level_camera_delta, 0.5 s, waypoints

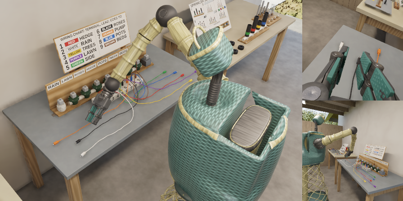R -271 1219 1232, -44 59 -67, -84 0 55, 28. Base. Camera 1355, 3 65 76, 100 -5 0

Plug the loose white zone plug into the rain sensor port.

R472574378470503520500 B500500500
